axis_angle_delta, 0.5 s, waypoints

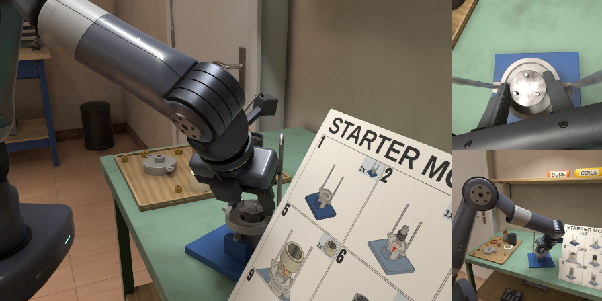R 563 -77 94, 22 53 -82, 92 -38 1, 45. Camera 577 -656 394, -9 93 -35, 100 9 -1

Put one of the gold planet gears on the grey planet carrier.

position: 0.0 -0.2 0.1; rotation: -0.08 0.73 0.68 0.7; gripper: 6.0
